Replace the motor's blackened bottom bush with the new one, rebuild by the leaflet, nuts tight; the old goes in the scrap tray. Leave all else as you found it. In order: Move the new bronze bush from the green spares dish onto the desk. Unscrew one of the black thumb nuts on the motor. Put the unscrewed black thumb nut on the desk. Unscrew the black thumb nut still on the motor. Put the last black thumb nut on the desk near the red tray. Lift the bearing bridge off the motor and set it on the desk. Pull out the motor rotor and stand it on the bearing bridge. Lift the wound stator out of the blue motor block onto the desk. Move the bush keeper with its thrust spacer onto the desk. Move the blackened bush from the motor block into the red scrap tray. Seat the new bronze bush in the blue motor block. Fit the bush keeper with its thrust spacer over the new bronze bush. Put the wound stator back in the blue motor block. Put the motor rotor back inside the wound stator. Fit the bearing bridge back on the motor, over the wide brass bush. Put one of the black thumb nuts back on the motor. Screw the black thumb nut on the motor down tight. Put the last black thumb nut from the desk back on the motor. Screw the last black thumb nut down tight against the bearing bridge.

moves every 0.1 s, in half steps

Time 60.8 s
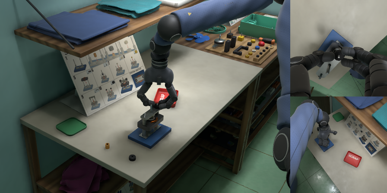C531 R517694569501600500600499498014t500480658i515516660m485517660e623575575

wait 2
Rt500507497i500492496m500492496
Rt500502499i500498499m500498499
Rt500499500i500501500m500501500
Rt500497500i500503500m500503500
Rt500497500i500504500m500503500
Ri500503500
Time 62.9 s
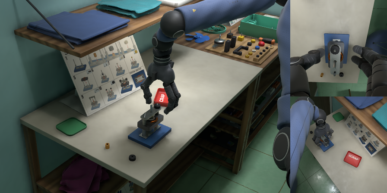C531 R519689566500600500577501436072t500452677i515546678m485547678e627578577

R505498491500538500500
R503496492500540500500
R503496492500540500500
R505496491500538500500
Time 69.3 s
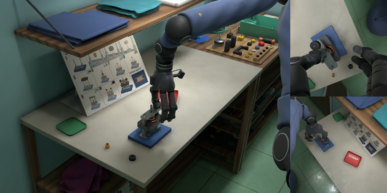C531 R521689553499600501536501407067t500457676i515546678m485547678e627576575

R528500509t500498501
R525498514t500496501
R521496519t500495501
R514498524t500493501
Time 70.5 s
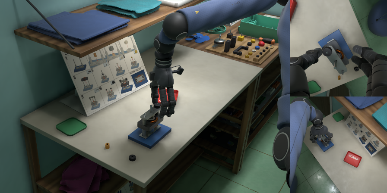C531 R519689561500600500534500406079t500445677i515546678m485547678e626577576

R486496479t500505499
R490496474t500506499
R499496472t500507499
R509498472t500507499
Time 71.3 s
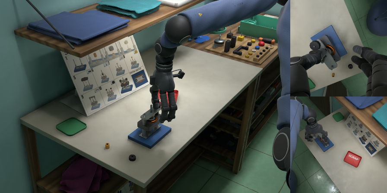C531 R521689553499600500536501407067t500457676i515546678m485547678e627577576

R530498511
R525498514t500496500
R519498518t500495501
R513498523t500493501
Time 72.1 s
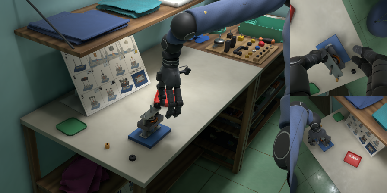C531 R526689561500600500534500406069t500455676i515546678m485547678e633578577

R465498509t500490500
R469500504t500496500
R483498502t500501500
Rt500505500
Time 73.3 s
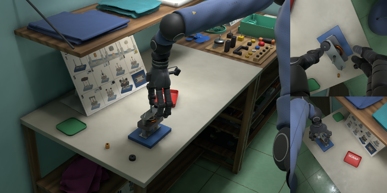C531 R516689558500600500535500406076t500448677i515546678m485547678e623576576

R512496469
R522496474t500507500
R531498483t500508500
R534498496
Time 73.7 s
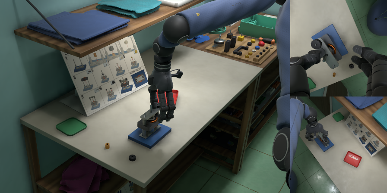C531 R519689553499600501536501407069t500455676i515546678m485547678e625576576

R535500504
R530498511t500498500
R525498514t500496500
R519498518t500494500
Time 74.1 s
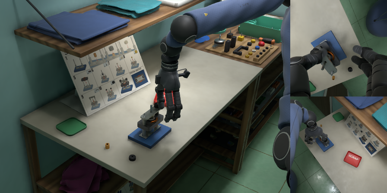C531 R525689555499600500535500406065t500459676i515546678m485547678e631578577

R513498523t500493501
R503496528t500491501
R493496528t500490501
R483498522t500488501
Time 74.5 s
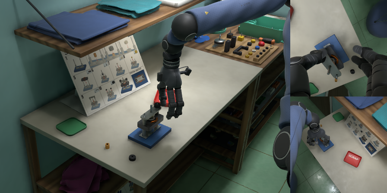C531 R526689560500600500534500406067t500457676i515546678m485547678e633578577

R473498515t500489501
R468498508t500492501
R474498505
R485498503t500503500
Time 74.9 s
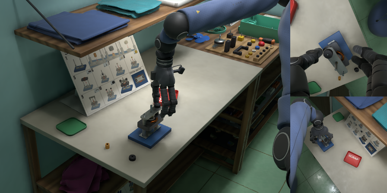C531 R520689563500600500534500406078t500446677i515546678m485547678e627578577

Rt500506499
hold
Rt500503500
R501496496
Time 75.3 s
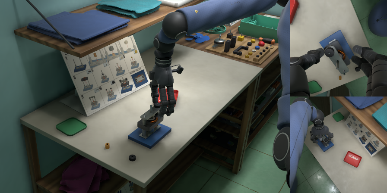C531 R520689563500600500535500406073t500451676i515546678m485547678e627578577

R493496487
R484496478t500501500
R487498472
R493498469t500503500
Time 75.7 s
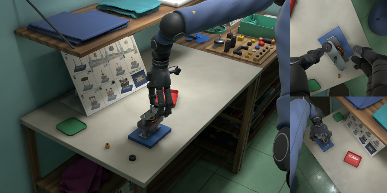C531 R517689559500600500535500406075t500449677i515546678m485547678e624577577

R503498470t500504500
R512496471
R520496478t500505499
R528498484
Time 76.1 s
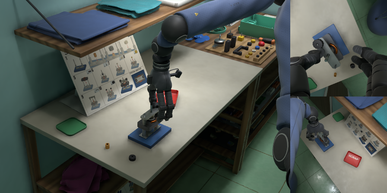C531 R518689554500600501535501406070t500454677i515546678m485547678e624577576

R533498490
R535498494t500498500
R535498504t500496501
R534496519
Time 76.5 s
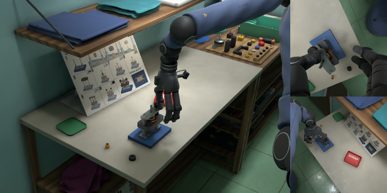C531 R525689553499600500535501406070t500454676i515546678m485547678e631578577

R524496531e526504500
R508496539t500498500
R489496537t500499500
R475498532
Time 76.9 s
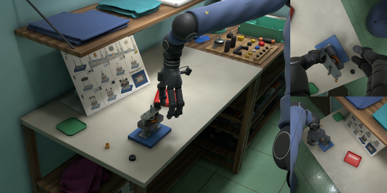C531 R526689561500600500535500406072t500452677i515546678m485547678e634579577

R465498519
R461498508
R471496511
R486496522
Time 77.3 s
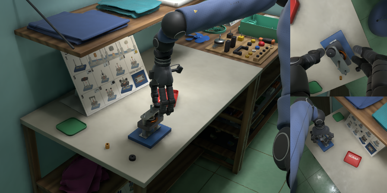C531 R519689564500600500535500406072t500452677i515546678m485547678e626578577

R493496525
R495498519
R497498510
hold
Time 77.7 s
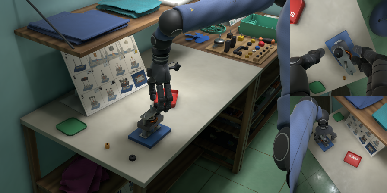C531 R517689569500600500535500406072t500452677i515546678m485547678e626578578

hold
Rt500504494i500496494m500496494
Rt500509489i500488482m500488482
R501496498t500511483i500489483m500488483
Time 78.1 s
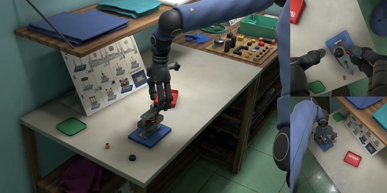C531 R517689569500600500535500406061t500457671i515540671m485540671e626578578

Rt500511487i500490489m500490489
Rt500507493i500490497m500490497
Rt500504498i500489500m500494500
Rt500503500i500495500m500495500
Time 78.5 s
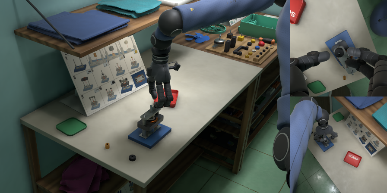C531 R517689569500600500535500406036t500468658i515526660m485527660e626578577

Rt500505500i500496500m500495500
Rt500507501
Rt500503499i500498499m500499499
Rt500507498i500495498m500496498
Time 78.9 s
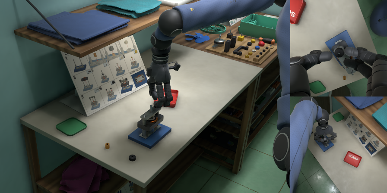C531 R517689569500600500535500406026t500474659i515523660m485523660e626578577

Rt500499500i500499500m500499500
Rt500504498i500496498m500495498
Rt500500501i500502501m500501501
Rm500501501
R502504497
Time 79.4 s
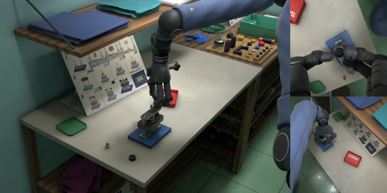C531 R517689569500600500535500406022t500477658i515521660m485521660e626578577

R502510497
R501512498
R501510498
R501508498
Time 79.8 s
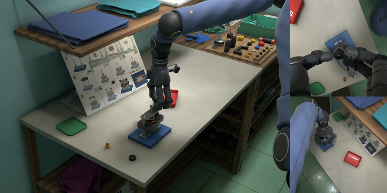C531 R517692569500600500535500406023t500476658i515522660m485522660e625580579

R501504498
hold
hold
Rt500504500i500496500m500496500
Rt500502499i500498499m500498499
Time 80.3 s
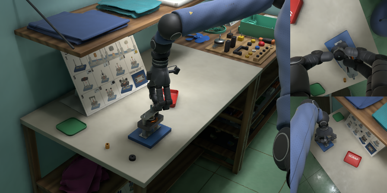C531 R517693569500600500535500406022t500477659i515522660m485521660e625580579

Rt500506497i500495498m500495498
Rt500511494i500492496m500492496
Rt500510495
R502498497
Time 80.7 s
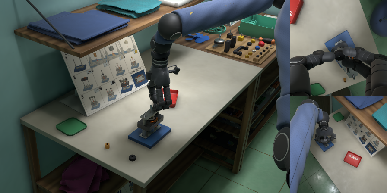C531 R517693569500600500535500406015t500480657i515518659m485518659e625580579

Rt500510495i500493497m500493497
Rt500511494i500492496m500492496
hold
Rt500512494i500491496m500490496
R502494497t500511495
R502492497i500491497m500491497
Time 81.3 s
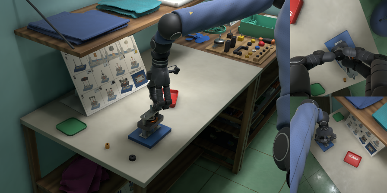C531 R517693569500600500535500406015t500481658i515518659m485518659e625580579

R502492497t500510495i500492497
Rt500509496i500493497m500493497
Rt500508496i500494497m500494497
Rt500507497i500495497m500495497
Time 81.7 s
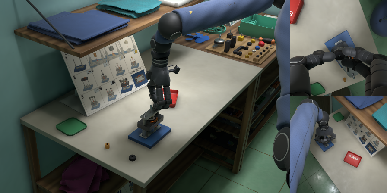C531 R517692569500600500535500406015t500481658i515518660m485518660e625580579

R502494497t500506498i500496498m500496498
R502480497t500505498
R504462498i500497498
R507450501t500504498m500497498
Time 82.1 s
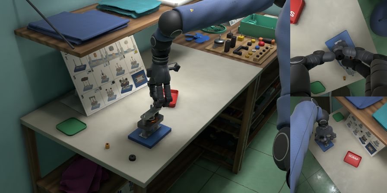C531 R517689569500600500535500406015t500481658i515518660m485518660e626578577

R514450508500496500500
R535466527500486500500m500496498
R557486547500478500500t500505498i500496498
R574506558501472498500e563504494
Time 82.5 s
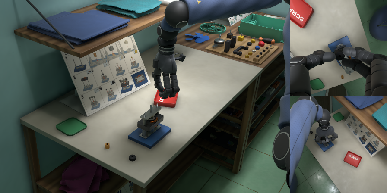C531 R524682575499600500543500410015t500481658i515518660m485518660e635576575

R579522562501470498500e563506494
R579532562501470498500i500495498
R578540563503470500500
R574548561503472500500
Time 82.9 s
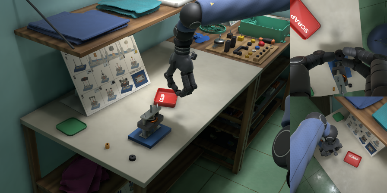C531 R541689589500600500562500422015t500481658i515518660m485518660e649578573

R573554557503474500500
R567562554503474500500
R560568550501476498500
R550576539501482498500
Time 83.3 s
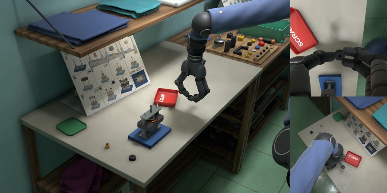C531 R555703600500600499576500435015t500481658i515518660m485518660e658583575

R539580531503486500500
R524570518503492500500
R512554507503496500500
R504536501
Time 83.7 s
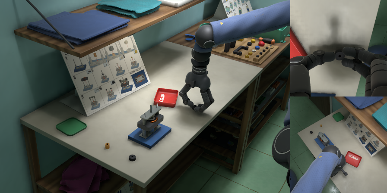C531 R561719605500600500581500441015t500481658i515518660m485518660e660589579

R501522498t500503499i500497498m500497498
R500510497t500501499i500499499m500499499
Rt500499500i500501500m500501500
Rt500498500i500502501m500502501
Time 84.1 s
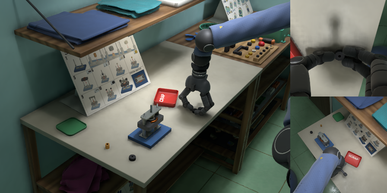C531 R562722605500600500581500441016t500480658i515519659m485518659e659590580

Rt500497500i500503501m500503501
Ri500503500
Rm500502500
Ri500501500
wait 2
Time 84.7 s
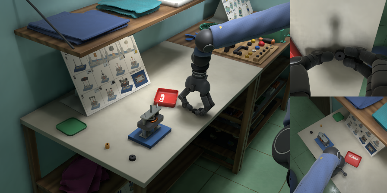C531 R561722605500600500581500441023t500477658i515522660m485522660e659590580

hold
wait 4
R498480499t500492500i500508500m500508500
R500460497t500489501i500511500m500511500
R495436491
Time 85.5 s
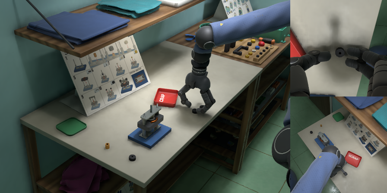C531 R561717605500600500581500441038t500469659i515530660m485529660e660589578

R485422483t500495500i500505500
R467418467
R451424452
R440436443
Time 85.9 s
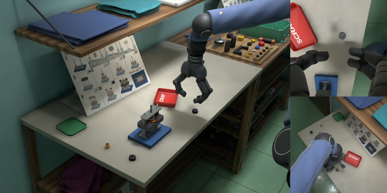C531 R553700597500600501581501441045t500466658i515533660m485533660e658582574

R434446438
R430454433
R427458431
R427464431
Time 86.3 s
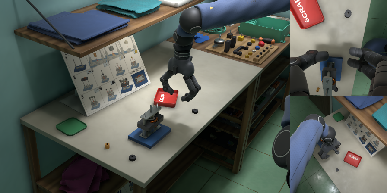C531 R537691584500600501581500441045t500466658i515533660m485533660e646578574

R427468428
R427474428e432488503
R426476429e429488500
R430480433e432490500
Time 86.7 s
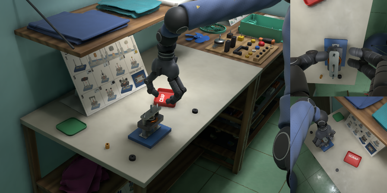C531 R521685569501600501581500441045t500466658i515533660m485533660e631573573

R438486439e440494499
R454492454
R471496469
R487496485
